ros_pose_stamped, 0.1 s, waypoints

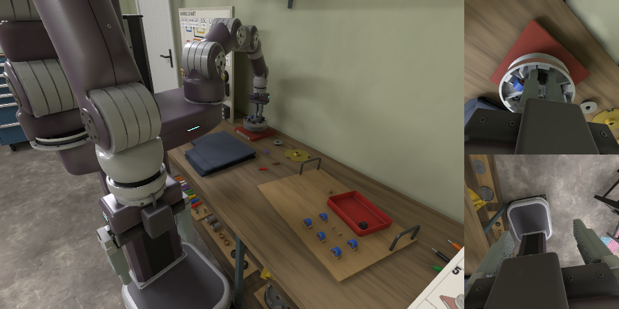R 375 -170 236, 0 0 -100, 0 -100 0, 94. L -124 681 89, 0 -1 -100, 94 34 0, 14. Base. Camera 627 -252 555, -61 60 -51, 70 72 1
right_pose: {position: {x: 0.3753, y: -0.1700, z: 0.2361}, orientation: {x: 1.000, y: 0.000, z: 0.000, w: 0.001}}
right_gripper: {position: 0.0940}
left_pose: {position: {x: -0.1237, y: 0.6805, z: 0.0893}, orientation: {x: 0.573, y: 0.819, z: -0.002, w: 0.004}}
left_gripper: {position: 0.0137}
base: {forward: 0.0000, left: 0.0000, turn_left: 0.000}

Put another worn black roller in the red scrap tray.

right_pose: {position: {x: 0.3754, y: -0.1701, z: 0.2361}, orientation: {x: 1.000, y: 0.000, z: 0.000, w: 0.000}}
left_pose: {position: {x: -0.1238, y: 0.6807, z: 0.1191}, orientation: {x: 0.567, y: 0.824, z: -0.002, w: 0.003}}
left_gripper: {position: 0.0000}
base: {forward: 0.0001, left: -0.0003, turn_left: 0.000}
